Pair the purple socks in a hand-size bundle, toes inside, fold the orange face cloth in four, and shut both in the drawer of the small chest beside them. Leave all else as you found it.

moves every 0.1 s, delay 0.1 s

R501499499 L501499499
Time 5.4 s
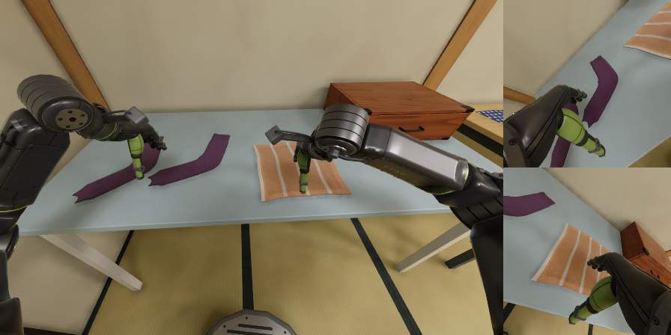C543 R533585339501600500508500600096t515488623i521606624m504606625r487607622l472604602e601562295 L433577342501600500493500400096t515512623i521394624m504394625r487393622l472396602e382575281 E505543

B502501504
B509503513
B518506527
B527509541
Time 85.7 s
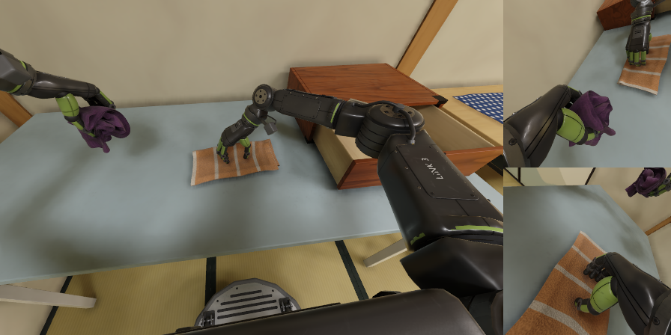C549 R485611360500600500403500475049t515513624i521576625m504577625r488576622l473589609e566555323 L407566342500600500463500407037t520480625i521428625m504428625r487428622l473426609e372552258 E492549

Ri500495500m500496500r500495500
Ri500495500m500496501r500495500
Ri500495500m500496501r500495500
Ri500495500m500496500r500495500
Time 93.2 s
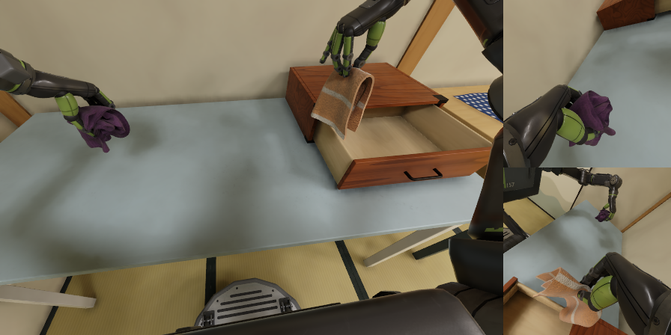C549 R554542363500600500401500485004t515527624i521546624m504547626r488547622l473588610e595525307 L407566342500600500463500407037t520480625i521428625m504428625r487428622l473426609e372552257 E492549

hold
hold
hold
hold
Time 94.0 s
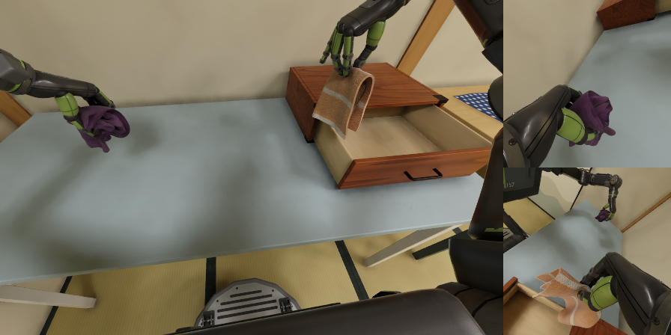C549 R554542363500600500401500485004t515527624i521546624m504547626r488547622l473588610e595525307 L407566342500600500463500407037t520480625i521428625m504428625r487428622l473426609e372552257 E492549

hold
hold
hold
hold
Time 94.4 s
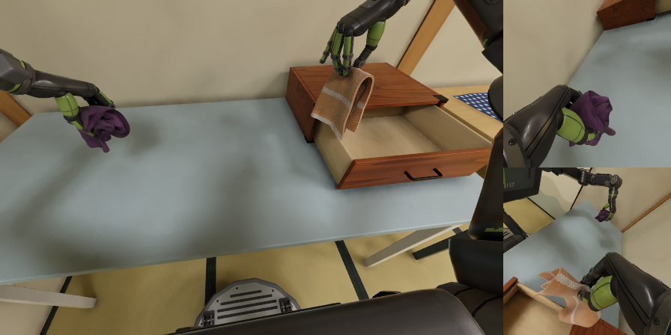C549 R554542363500600500401500485004t515527624i521546624m504547626r488547622l473588610e595525307 L407566342500600500463500407037t520480625i521428625m504428625r487428622l473426609e372552257 E492549

hold
hold
hold
hold
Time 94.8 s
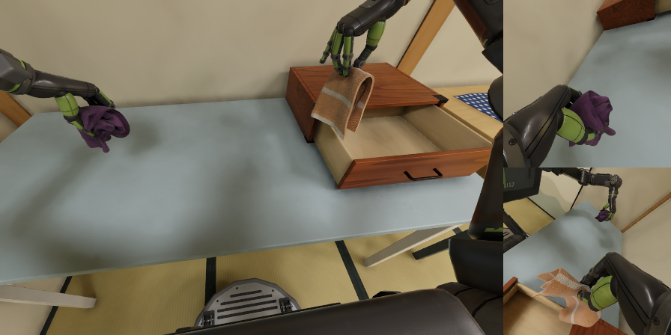C549 R554542363500600500401500485004t515527624i521546624m504547626r488547622l473588610e595525307 L407566342500600500463500407037t520480625i521428625m504428625r487428622l473426609e372552257 E492549

hold
hold
hold
hold
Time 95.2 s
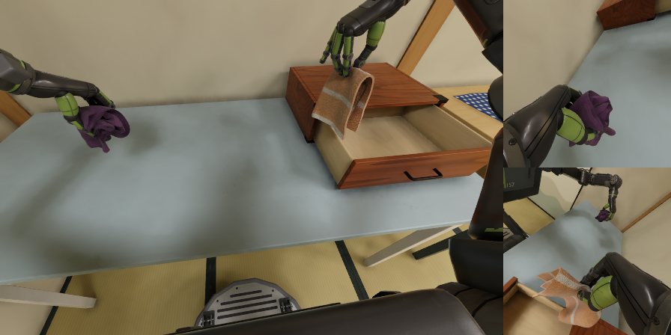C549 R554542363500600500401500485004t515527624i521546624m504547626r488547622l473588610e595525307 L407566342500600500463500407037t520480625i521428625m504428625r487428622l473426609e372552257 E492549

hold
hold
hold
hold
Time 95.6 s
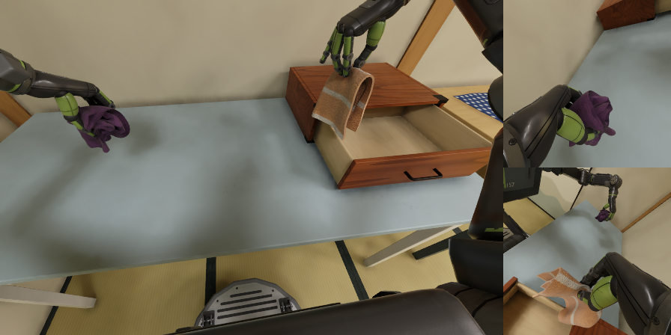C549 R554542363500600500401500485004t515527624i521546624m504547626r488547622l473588610e595525307 L407566342500600500463500407037t520480625i521428625m504428625r487428622l473426609e372552257 E492549

B500498500
B500497500
B500495500
B500494500
B499492500
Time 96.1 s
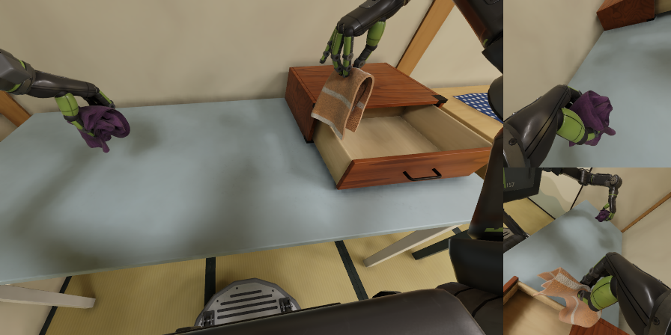C549 R554542363500600500401500485004t515527624i521546624m504547626r488547622l473588610e595525307 L407566342500600500463500407037t520480625i521428625m504428625r487428622l473426609e372552257 E492549

B499491500
B500491500
B500491500
B499490500
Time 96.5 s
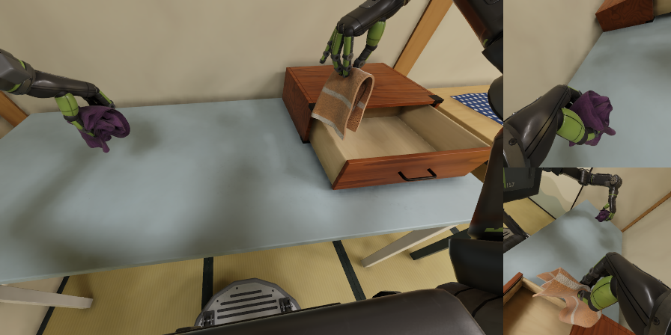C549 R554542363500600500401500485004t515527624i521546624m504547626r488547622l473588610e595525307 L407565342500600500463500407037t520480625i521428625m504428625r487428622l473426609e372552258 E492549

B499489500
B500489500
B500490500
B499491500
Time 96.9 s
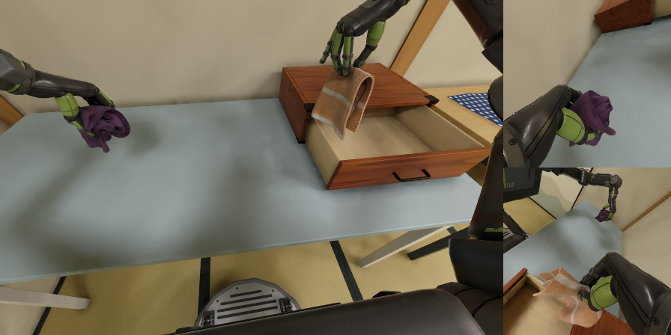C549 R554542363500600500401500485004t515527624i521546624m504547626r488547622l473588610e595525307 L407565342500600500463500407037t520480625i521428625m504428625r487428622l473426609e372552258 E492549

B499491500
B500492500
B500493500
B500494499
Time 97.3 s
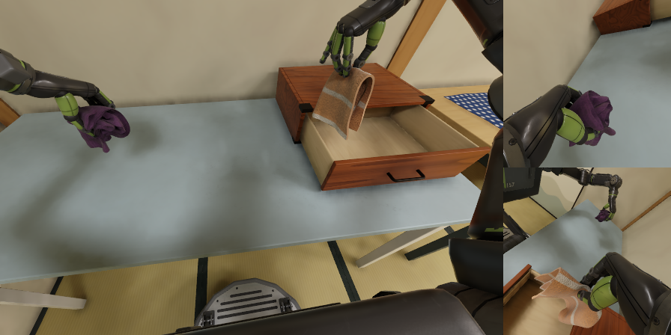C549 R554542363500600500401500485004t515527624i521546624m504547626r488547622l473588610e595525307 L407565342500600500463500407037t520480625i521428625m504428625r487428622l473426609e372552258 E492549

B500495500
hold
B499499500
hold
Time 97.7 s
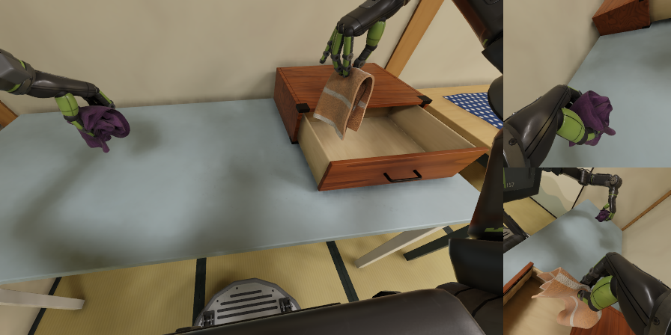C549 R554542363500600500401500485004t515527624i521546624m504547626r488547622l473588610e594525307 L407565342500600500463500407037t520480625i521428625m504428625r487428622l473426609e371552257 E492549

B500498500
B500497500
B500495500
B500494500
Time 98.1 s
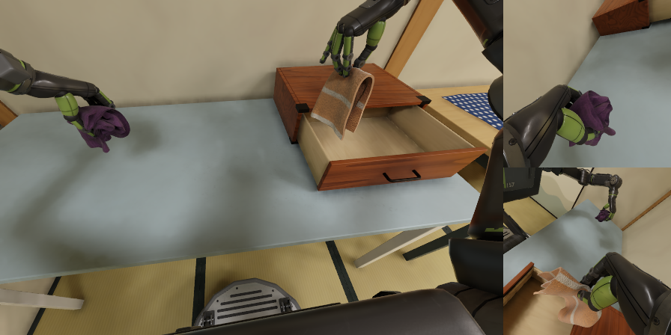C549 R554542363500600500401500485004t515527624i521546624m504547626r488547622l473588610e595525307 L407566342500600500463500407037t520480625i521428625m504428625r487428622l473426609e372552258 E492549

B500493500
B499492500
B499491500
B500490500
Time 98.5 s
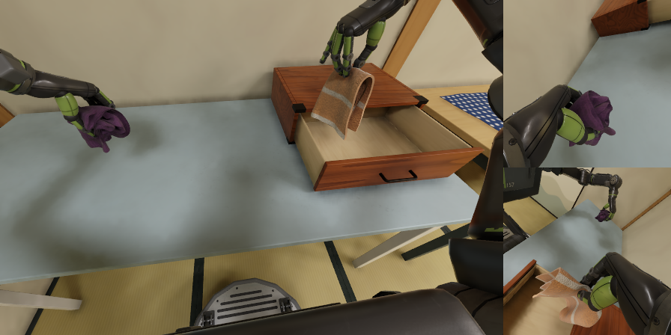C549 R554542363500600500401500485004t515527624i521546624m504547626r488547622l473588610e595525307 L407566342500600500463500407037t520480625i521428625m504428625r487428622l473426609e372552257 E492549

B500490500
B500489500
B499489500
B499490500
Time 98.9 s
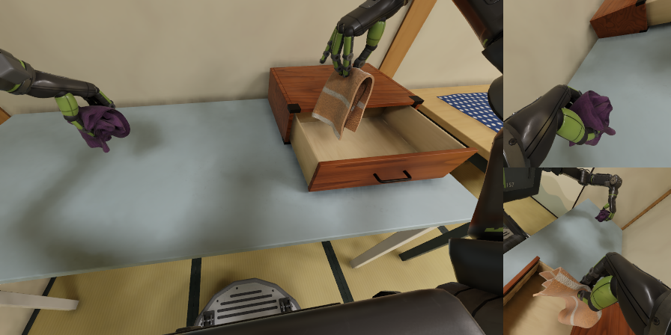C549 R554542363500600500401500485004t515527624i521546624m504547626r488547622l473588610e595525307 L407566342500600500463500407037t520480625i521428625m504428625r487428622l473426609e372552257 E492549

B499491500
B500491500
B500492500
B500493500
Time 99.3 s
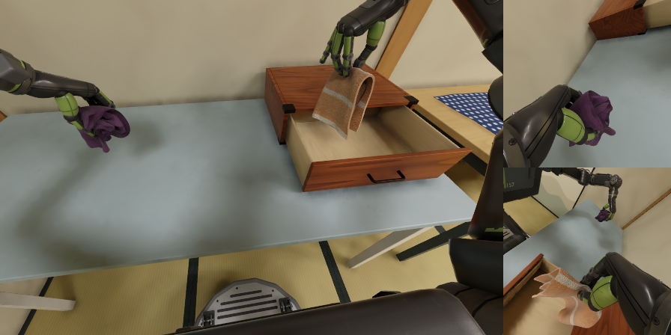C549 R554542363500600500401500485004t515527624i521546624m504547626r488547622l473588610e595525307 L407565342500600500463500407037t520480625i521428625m504428625r487428622l473426609e372552258 E492549

B500494500
B500495500
B499497500
B499498500
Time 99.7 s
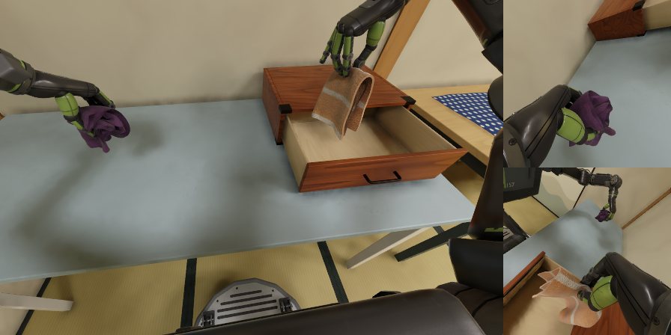C549 R554542363500600500401500485004t515527624i521546624m504547626r488547622l473588610e595525307 L407566342500600500463500407037t520480625i521428625m504428625r487428622l473426609e372552257 E492549

hold
B500499500
B500497500
B500495500
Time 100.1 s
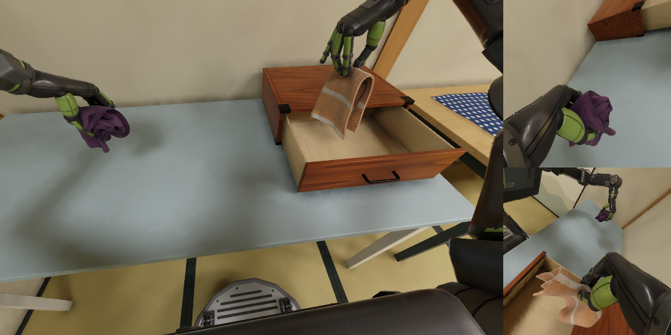C549 R554542363500600500401500485004t515527624i521546624m504547626r488547622l473588610e595525307 L407565342500600500463500407037t520480625i521428625m504428625r487428622l473426609e372552258 E492549

B500494500
B500493500
B500492500
B500491500
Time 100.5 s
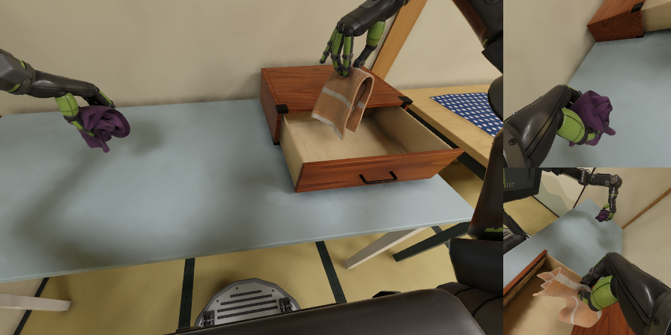C549 R554542363500600500401500485004t515527624i521546624m504547626r488547622l473588610e595525307 L407566342500600500463500407037t520480625i521428625m504428625r487428622l473426609e372552257 E492549

B499491500
B499490500
B499490500
B500489500
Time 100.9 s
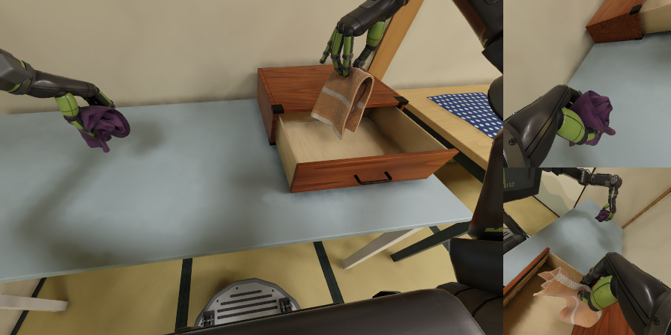C549 R554542363500600500401500485004t515527624i521546624m504547626r488547622l473588610e595525307 L407566342500600500463500407037t520480625i521428625m504428625r487428622l473426609e372552257 E492549

B500490499
B500490500
B499491500
B499491500
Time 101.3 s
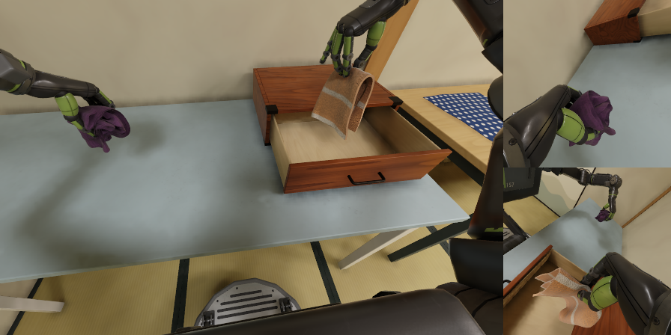C549 R554542363500600500401500485004t515527624i521546624m504547626r488547622l473588610e595525307 L407566342500600500463500407037t520480625i521428625m504428625r487428622l473426609e372552257 E492549

B499493500
B500494500
B500495500
B500496500
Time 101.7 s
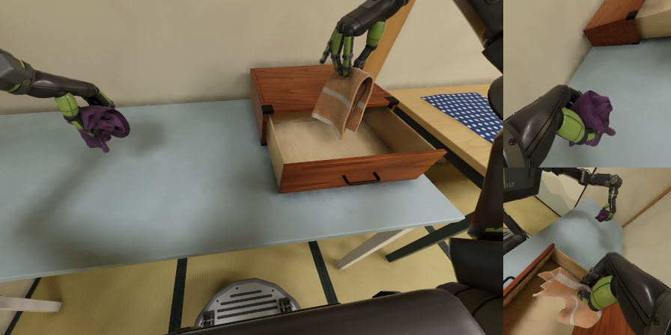C549 R554542363500600500401500485004t515527624i521546624m504547626r488547622l473588610e594525307 L407565342500600500463500407037t520480625i521428625m504428625r487428622l473426609e371552258 E492549

hold
hold
B500499500
B500497500
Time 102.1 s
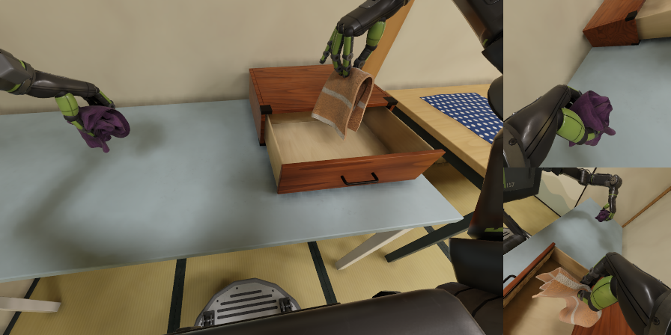C549 R554542363500600500401500485004t515527624i521546624m504547626r488547622l473588610e594525307 L407565342500600500463500407037t520480625i521428625m504428625r487428622l473426609e372552257 E492549

B500496500
B500495500
B500493500
B499492500
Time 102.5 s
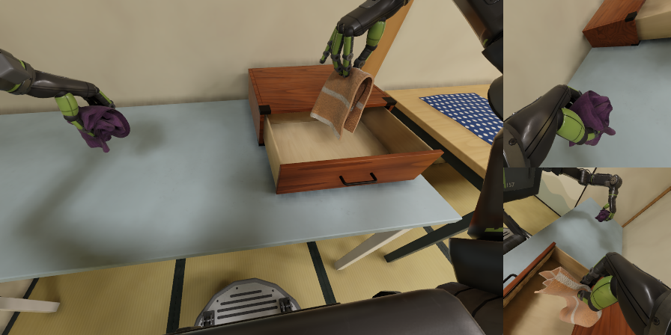C549 R554542363500600500401500485004t515527624i521546624m504547626r488547622l473588610e595525307 L407566342500600500463500407037t520480625i521428625m504428625r487428622l473426609e372552257 E492549

B499491500
B499490500
B500490500
B500490499
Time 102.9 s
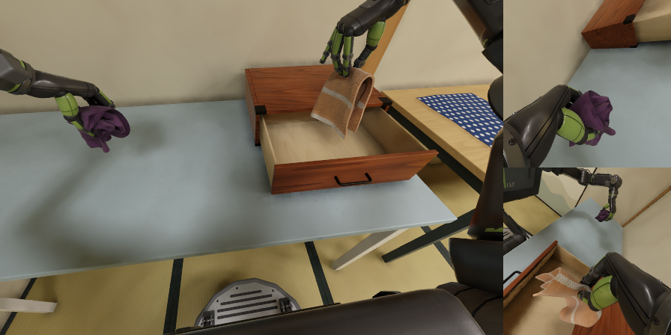C549 R554542363500600500401500485004t515527624i521546624m504547626r488547622l473588610e595525307 L407566342500600500463500407037t520480625i521428625m504428625r487428622l473426609e372552258 E492549

B500490499
B499490500
B499490501
B499490500
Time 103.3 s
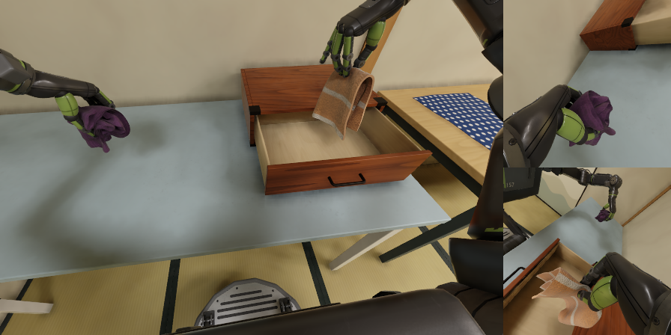C549 R554542363500600500401500485004t515527624i521546624m504547626r488547622l473588610e595525306 L407566342500600500463500407037t520480625i521428625m504428625r487428622l473426609e372552257 E492549

B500491500
B500493500
B500494500
B500495500
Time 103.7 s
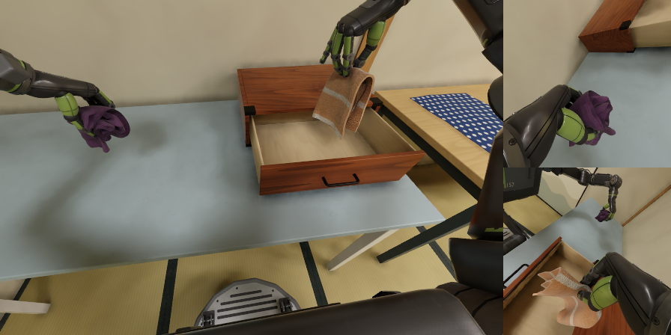C549 R554542363500600500401500485004t515527624i521546624m504547626r488547622l473588610e594525307 L407565342500600500463500407037t520480625i521428625m504428625r487428622l473426609e371552257 E492549

B500496500
hold
hold
B500499500
